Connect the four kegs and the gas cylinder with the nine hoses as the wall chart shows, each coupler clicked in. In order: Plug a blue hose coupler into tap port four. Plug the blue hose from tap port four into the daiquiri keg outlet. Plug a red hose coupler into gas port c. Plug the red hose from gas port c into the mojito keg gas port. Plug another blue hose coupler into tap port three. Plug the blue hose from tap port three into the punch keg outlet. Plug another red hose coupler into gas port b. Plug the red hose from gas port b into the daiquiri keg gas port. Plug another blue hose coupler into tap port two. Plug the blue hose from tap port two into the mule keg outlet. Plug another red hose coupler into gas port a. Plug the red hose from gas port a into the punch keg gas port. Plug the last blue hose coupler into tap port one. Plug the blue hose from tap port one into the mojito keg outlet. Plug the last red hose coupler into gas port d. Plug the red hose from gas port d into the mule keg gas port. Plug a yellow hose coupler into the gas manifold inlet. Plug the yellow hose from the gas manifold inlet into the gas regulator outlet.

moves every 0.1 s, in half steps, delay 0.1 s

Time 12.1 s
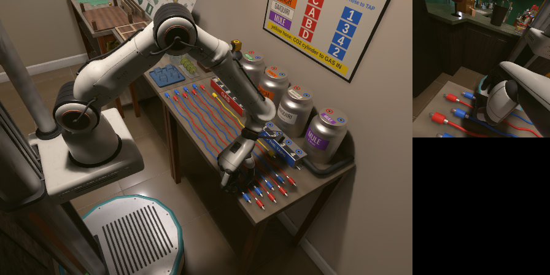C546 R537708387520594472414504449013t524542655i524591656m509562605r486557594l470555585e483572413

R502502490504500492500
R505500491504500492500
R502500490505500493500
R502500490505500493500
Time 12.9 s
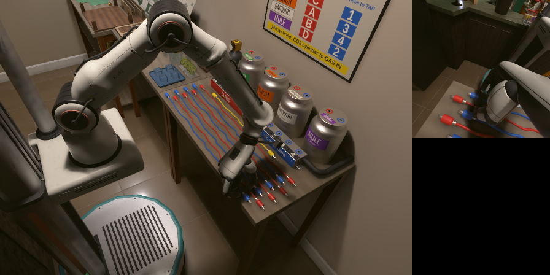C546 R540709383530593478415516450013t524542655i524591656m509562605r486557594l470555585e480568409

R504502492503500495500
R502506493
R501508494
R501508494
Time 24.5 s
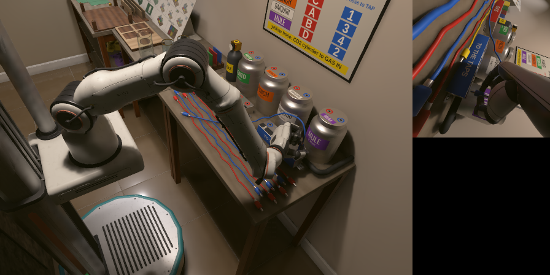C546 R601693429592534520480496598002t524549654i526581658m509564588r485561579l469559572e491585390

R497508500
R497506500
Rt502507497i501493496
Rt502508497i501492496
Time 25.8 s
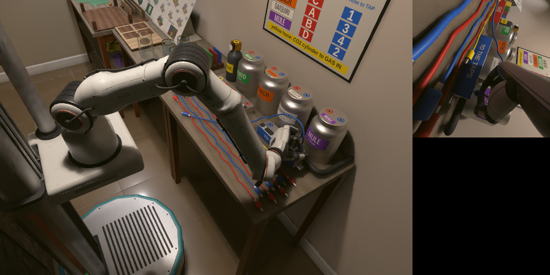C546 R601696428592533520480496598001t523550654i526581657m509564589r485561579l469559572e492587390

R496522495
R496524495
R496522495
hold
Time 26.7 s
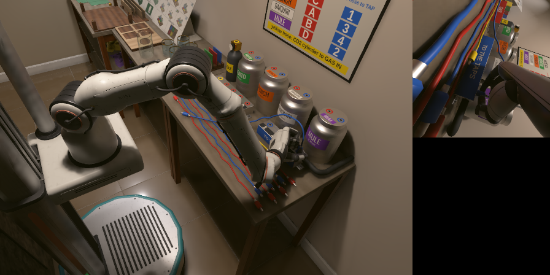C546 R601698428592534520481496598002t522550654i525582658m509564589r485561579l469559572e492588390

R489496499t500499500i500501500
R478494495t500499499i500502499
R466490489t500498499i500502499
R457486473500504503500t501493500i499508499m500499506r500498505l501498504
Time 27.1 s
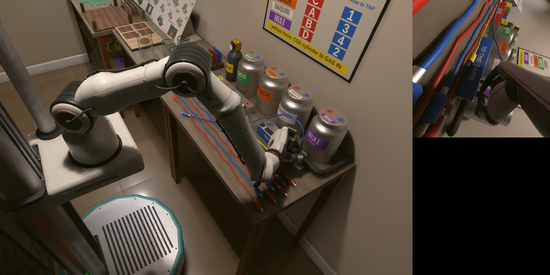C546 R598697428592534520480496598004t521548653i525584657m509564589r485561579l469559572e491585389

R450482453499508506500t502494501m500499508
R433478439493506508500t502496501m500500508r500498510l501497508
R415476432485498507500i500501500m500500508r500498507l500499505
R410476449467480501500m500499507r500500505l501499503
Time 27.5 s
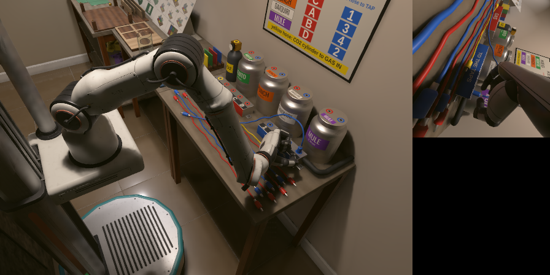C546 R586694417591538515484499599014t523542654i524592657m509563598r485558587l469556579e483573384

R412480471451462496500r500500503l501500502
R423484493444452491500m500500503r500500503l501500502
R429486508443448490500m500500502l501500502
R438488519444446488500r500499502l500500503
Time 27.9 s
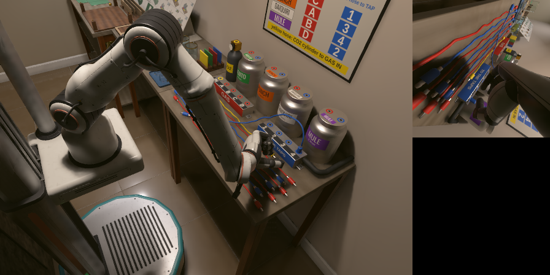C546 R567690412587540527459533585014t524542654i525592657m509562604r486558592l469556582e471560384

R446490523449444487500
R450492527450442486500l501500502
R457494529451442483500t501500501
R462494533453442484500
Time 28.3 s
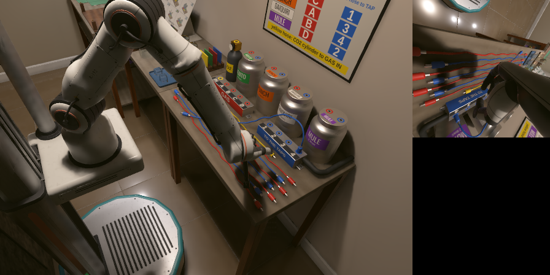C546 R555689419577544546437565543013t524542654i525592657m509562605r486557593l470556585e464553391

R466494535455440482500t501500500
R466494535457438481500
R468496533458440480500
R471496534460438479500
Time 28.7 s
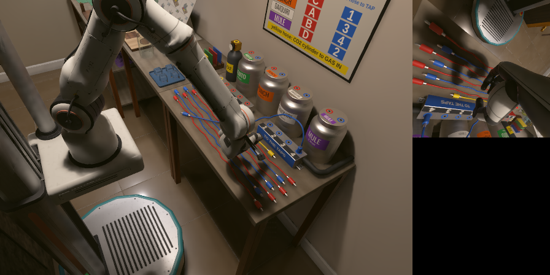C546 R546688426560552561441580490013t525542655i525592657m509562605r486557594l470556585e457548399

R472494535461436477500
R472494533464438478500
R471494534466436476500
R472496533466436476500
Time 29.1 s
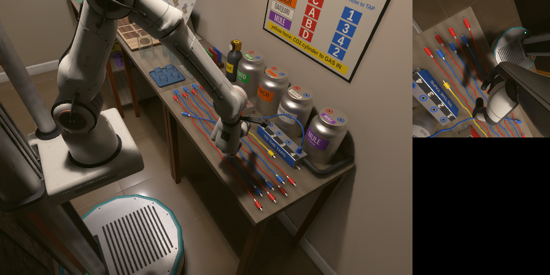C546 R539688434538562569470579446013t525542654i525592657m509562605r486557594l470556585e451545404

R474496534467434475500
R474494534470434475500
R471494534471434477500
R470494537474432477500
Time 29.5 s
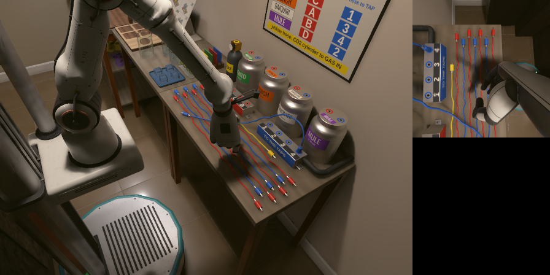C546 R532688441516573566518564425013t525542654i525592657m509562605r486557594l470556585e445543408

R469496538477434478500
R461494547482432474500
R451494557487432472500
R441492568497436471500
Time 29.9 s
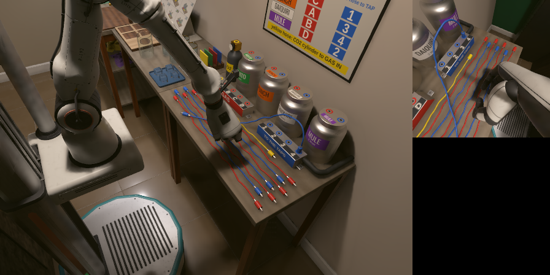C546 R524688450498583556565544438013t525542654i525592657m509562605r486557594l470556585e439540410

R433492577504436473500
R427494582506434472500
R430500582506434472500
R438506573503434475500
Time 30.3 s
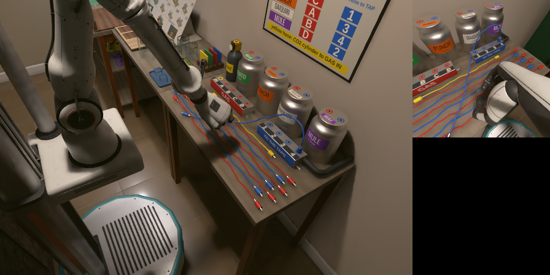C546 R509686466489584552594526478013t525542654i525592657m509562605r486557594l470556585e434539411

R446508564500430477500
R457510555498428478500
R462514551498428481500
R462524548498426481500
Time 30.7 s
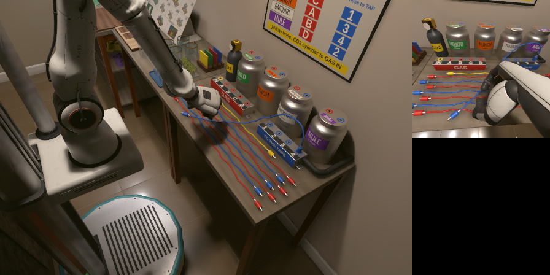C546 R498688480479589541595509530013t525542654i525592657m509562605r486557594l470556585e438541415

R464532547499426483500
R470548539498428488500
R478562533498428491500
R488564520501440494500
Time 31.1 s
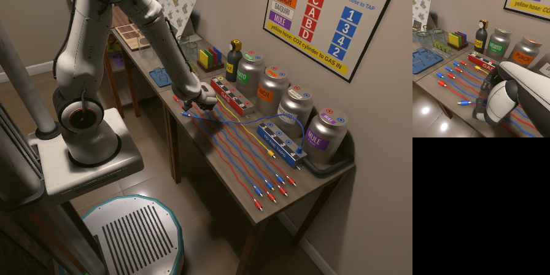C546 R490697489471593522564501577013t525542654i525592657m509562605r486557594l470556585e452549423

R495556509502456496500
R500534500503476497500
hold
hold
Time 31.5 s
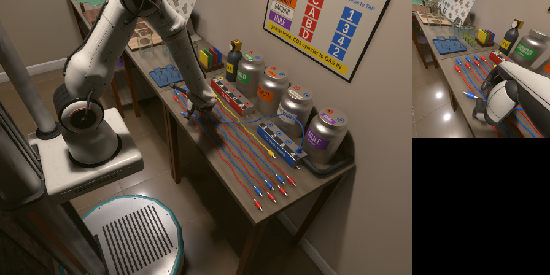C546 R488707490469594514539500592013t525542654i525592657m509562605r486557594l470556585e461556427

R502498499500502500500
hold
hold
hold
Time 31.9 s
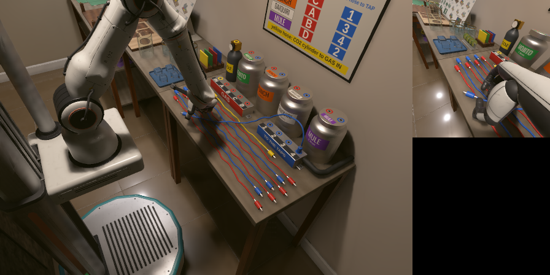C546 R489707490469594514540500592013t525542654i525592657m509562605r486557594l470556585e461556427

hold
R500498497
hold
R500498497
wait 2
R484510503500504500500
R471520508500508500500
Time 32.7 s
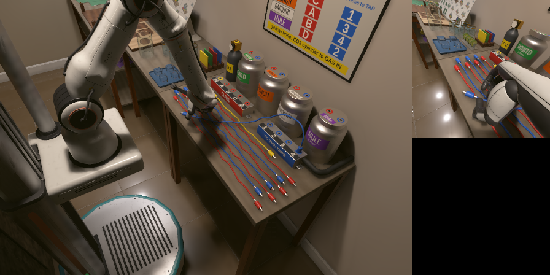C546 R488708491469594514541500591013t525542654i525592657m509562605r486557594l470556585e461556428

R465522510500508500500
R468518505500502500500
R480510491500492500500
R488504479500484500500
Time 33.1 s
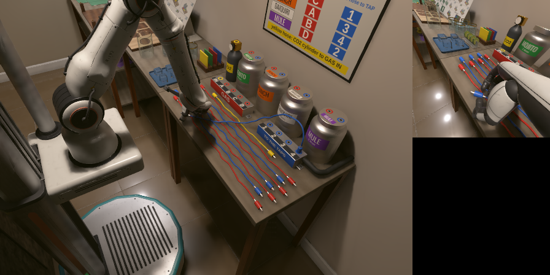C546 R482712492469594514542500591013t525542654i525592657m509562605r486557594l470556585e461557431

R493500475502480499500
R492500473500480500500
R492500473501482502500
R492500473501482502500
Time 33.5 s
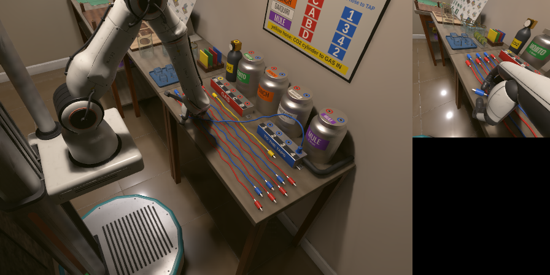C546 R480712486468594510528499596013t525542654i525592657m509562605r486557594l470556585e464558428

R492506478498486501500
R495510484498490501500
R497510493
R499508496500498500500
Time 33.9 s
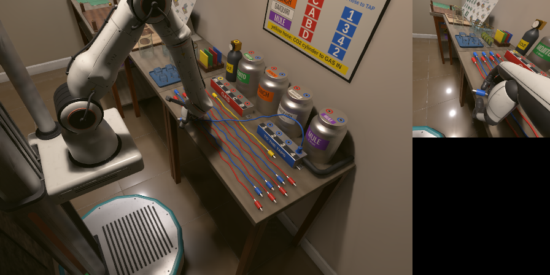C546 R479714483466594507521500598013t525542654i525592657m509562605r486557594l470556585e466560428

hold
R499500498
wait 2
R502500499500490500500
R502500499500480500500
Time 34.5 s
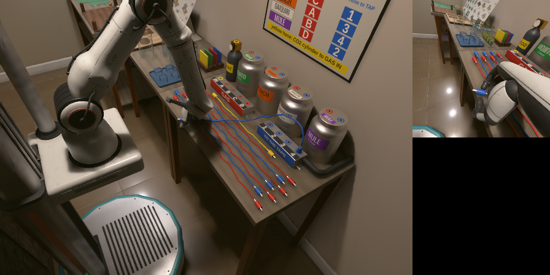C546 R479715482466594507520500598013t525542654i525591657m509562605r486557594l470556585e467561428

R504500499500476500500
R503500500500478500500
R502500499500488500500
R502498499500496500500i499500500
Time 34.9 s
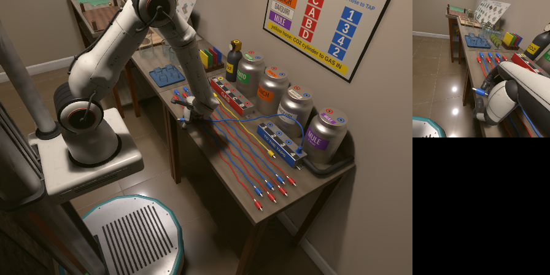C546 R480715482466594501503500600013t525542654i525591656m509562605r486557594l470556585e469562429

hold
R499500498
hold
Rt499502500i500497500
Rt500505500i501495500
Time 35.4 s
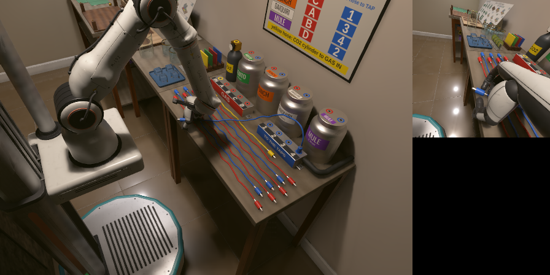C546 R480715482466594501503500600013t525542654i525591656m509562605r486557594l470556585e469563429

hold
Ri501495500
Ri500495500
Rt499502500
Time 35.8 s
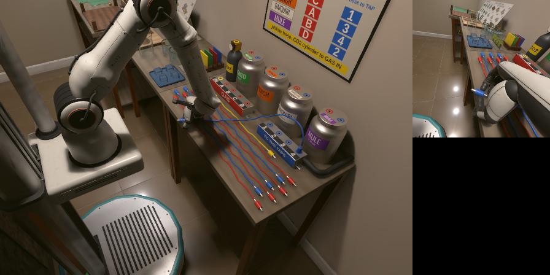C546 R480715482466594501503500600005t525547654i526585656m509562605r486557594l470556585e469563429

Rt499503500i500495500
Rt500501499i501497499
Rt501508496i502492495m500500497r500501497l500500497
Rt502514493i503486492m500499495r500500496
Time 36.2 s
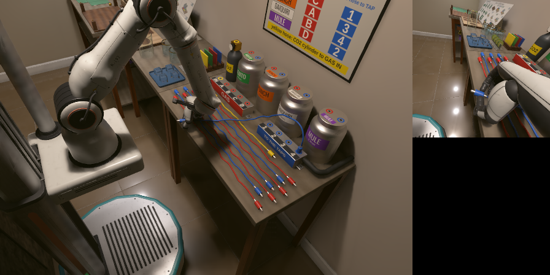C546 R480715482466594501503500600003t524548654i526582657m509562605r486557594l470556585e469563429

Rt502511495i502489494r500500496l501500496
Rt501507498i501493497m500500495r500500496l501501496
Rt501506499i501494498m500500495r500500496
Rr500501496l501501497
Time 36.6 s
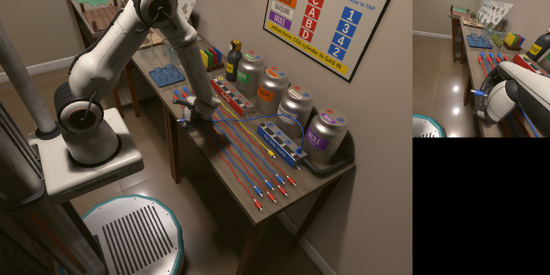C546 R480715482466594501503500600001t525549653i526581656m509561599r486557588l470557579e469563429

R499496498m500500496r500501496l500501497
R499492498m500500496r500501496l500501497
R499488498
R499482498t501507497m500501496r500501497l500501497
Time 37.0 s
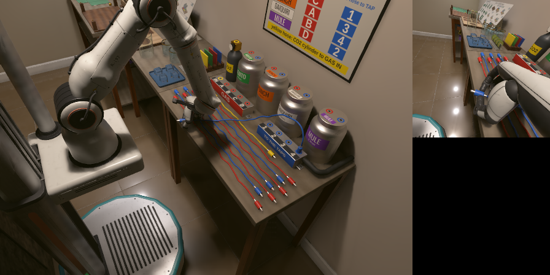C546 R480714482466594501503500600001t525549654i527582656m509561593r486558583l469558576e468562429

R499476498
R499466498m500502498r499502498l500501497
R499462498
R499474498i501492496m500501499r499502498
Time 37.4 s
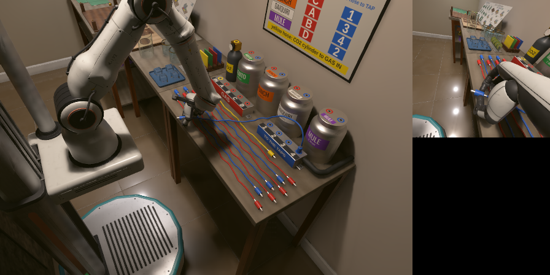C546 R480709482466594501503500600002t525549654i527582656m509563590r486559581l469559573e464557426

Rt501509496i501490495m500501499
Rt501508497i501491496r500502499
Rt501506498i501493497
hold
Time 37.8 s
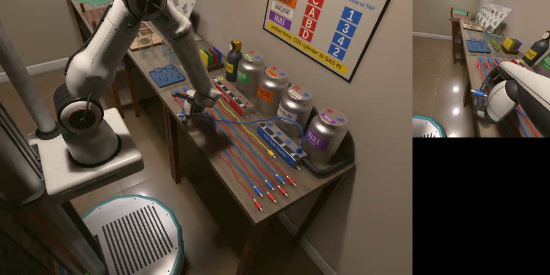C546 R480707482466594501503500600003t525549654i526581656m509564589r486561579l469559572e463557426

hold
hold
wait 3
R504466499503500495500
R510432497507502487500
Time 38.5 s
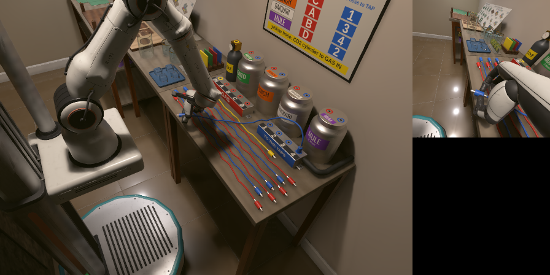C546 R480704482467594502503499600003t525549654i526581657m509564589r486561579l469559572e462555425

R522404485511506476500t501509496i501491495
R536392474515508470500t502510496i502490495
R549388466517510463500t502512495i502488494
R558398461516510462500t502514494i503487493
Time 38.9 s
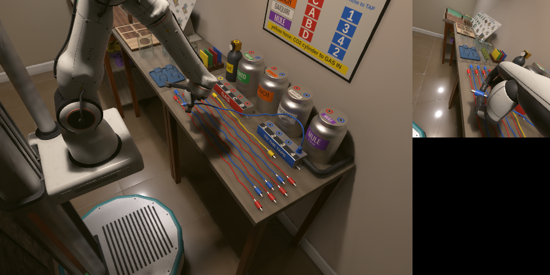C546 R489682478490599514507487599002t525549654i526581656m509564589r486562579l469559572e442542412

R563406457511510460500t502515493i503485491
R569410455510510458500t502516493i503484491
R572416455509512457500t502517493i502483491
R576418454506512457500
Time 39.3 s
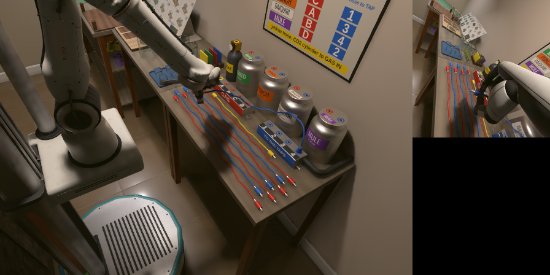C546 R505663470522595522510475596002t525550654i526581656m509564589r486562579l469559572e423536403

R578422450502512458500
R582428449499512457500
R587436448497512458500
R588444447494512461500
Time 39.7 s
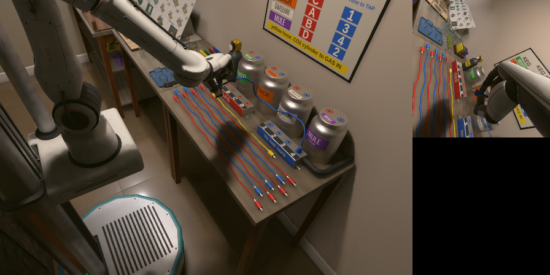C546 R524646459551583520509471595001t525550654i526581656m509564589r486562579l469559572e413536400

R596450444491514463500
R599458444488514466500
R604470447488512469500
R609478456487510472500
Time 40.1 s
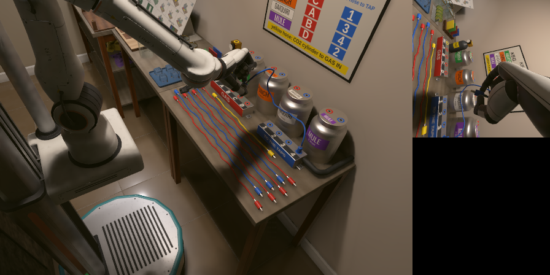C546 R546636447572569509511476596001t525550654i526581656m509564589r486562579l469559572e418536400

R615484477486506473500
R620488499486502473500
R621496523486498473500
R613500542486496476500
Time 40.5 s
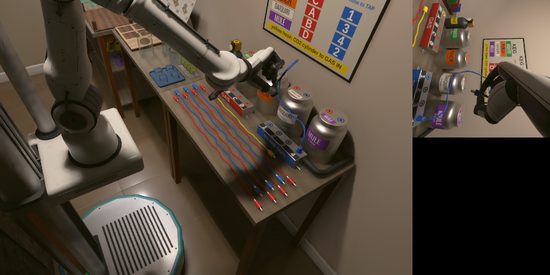C546 R573633445583555502509484598001t525550654i526581656m509564589r486562579l469559572e436539402

R607504560486494476500
R602506572487492474500
R593508577490492475500
R590508579491490476500
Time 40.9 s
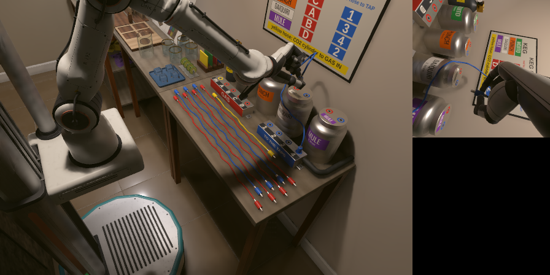C546 R596634459591541501502493600001t525550654i526581656m509564589r486562579l469559572e455547408

R575508571494492479500
R558508556497494484500
R529502530500496490500
R506500511
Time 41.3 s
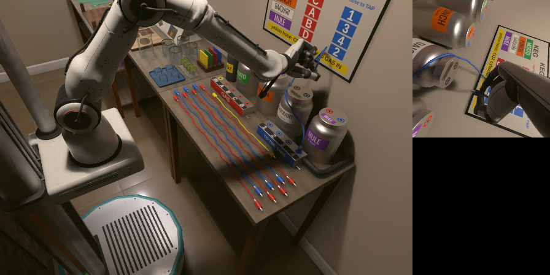C546 R609635471595532503498497600001t525550654i526581656m509564589r486562579l469559572e466555414

hold
Rt503513495i503487493r500500499
Rt503508497i502491496m500500499l500501499
Rt502507498i501492497
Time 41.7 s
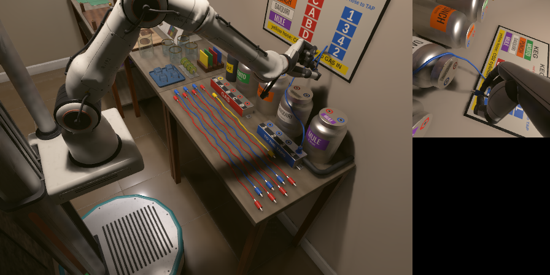C546 R609635471595531504497496600002t525550654i526581656m509564589r486561579l469560571e466556414

Ri501492496l501500500
hold
hold
R499530498
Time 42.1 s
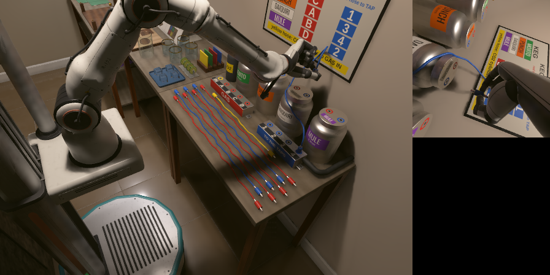C546 R609635471595531504497496600003t526549655i526581657m509564588r486561579l469560571e466556414

R500562497501500502500
R499578496m500500501l500500501
R499570496501502502500t501507497i501493496
R496550498
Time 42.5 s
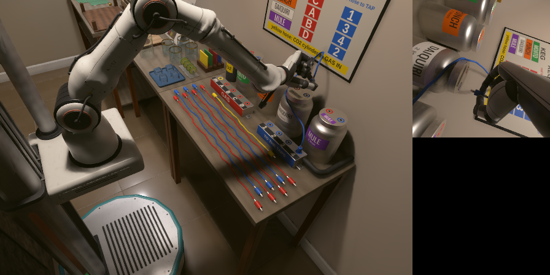C546 R610649470595532503498495600003t525549655i526581657m509564589r486561579l468560572e473561415

R497528500i501493497
R497512500
R497510500
R499510498t501506498
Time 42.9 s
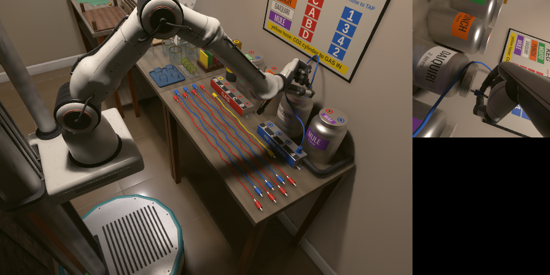C546 R609654471595532503498495600003t525549654i526581657m509564589r486561579l468560572e475563416

R499510498
hold
Rt501507497
Rt502509497i502491496
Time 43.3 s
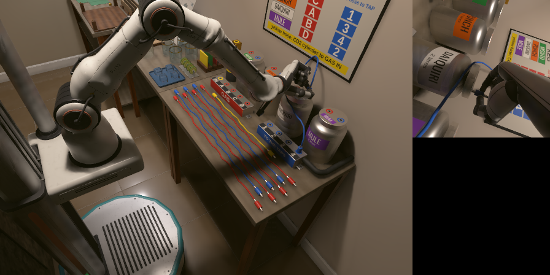C546 R609655470595532503498495600003t525549655i526581657m509564589r486561579l468560572e475564416

Rt502510496i502490495
Rt502513494i502487493
R499504498t503516493i503484491
R497508497t503517493
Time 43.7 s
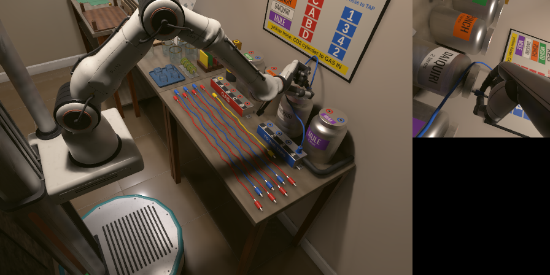C546 R609655471595532503498495600002t525549654i526581656m509564589r486561579l468560572e475564416

R497510497
R497514497t503516493i502483491
R499514496
R498516494
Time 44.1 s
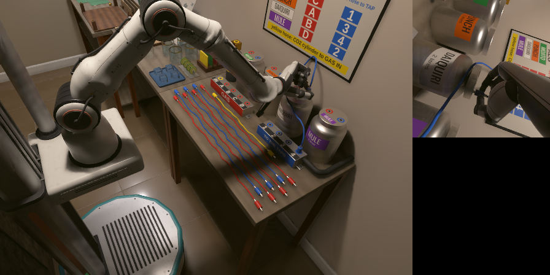C546 R609657470595532503498495600001t524550654i526581656m509564589r486561579l468560572e476565416

R498518494
R498522494
R498526494
R498528494
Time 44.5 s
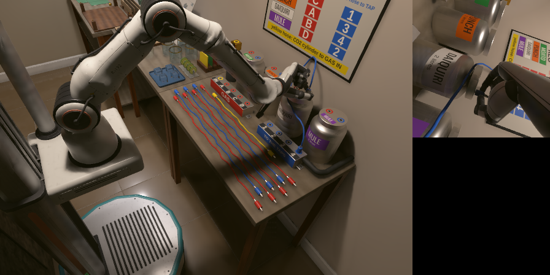C546 R609658470595532504498495600001t524550654i526581656m509564589r486561579l468560572e477566416

hold
Rt503515493
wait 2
R500510497t502508497i502491496
R500500500t501500500i500499500
R497498500t500499500i500501500
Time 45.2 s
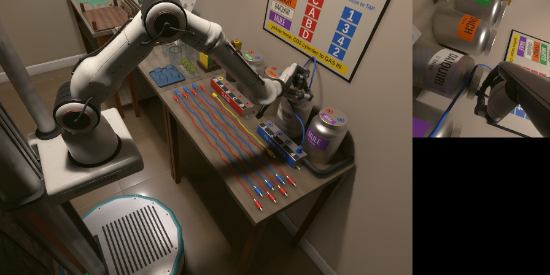C546 R609658470594533503498495600002t523550654i526581656m509564589r486561579l468560572e476565416

R490498498t500499500i500502500
R478494498t500499500i500502500
R464490493t500498499i500502499
R446486471t500494500i499507499m500498506r500498505l501498505
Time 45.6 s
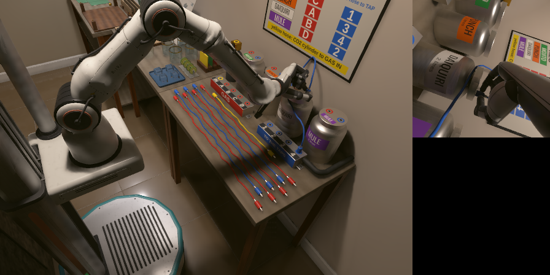C546 R606658470594533503498495600005t523548654i526584657m509564589r486561579l468560572e474563416

R431488445t501495501m500497510l501498504
R422486432i499505500m500497511r500497510l501497508
R422486432m500500509r500499506l500499505
R425488432m500501506r500500505l500500505
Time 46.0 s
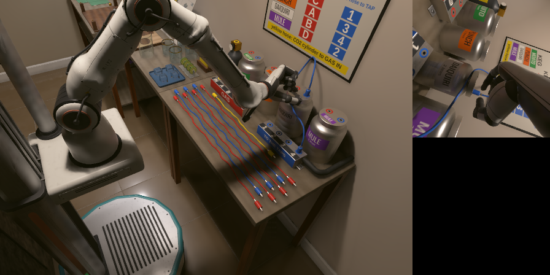C546 R591655459595532504498495600012t524543655i525591656m509561600r486558587l469556579e464553409

R426490434m499501504r500500503l501500502
R423488433r500500503l501500502
R425486435l501500502
R425486432m500500501r500499502l500500502
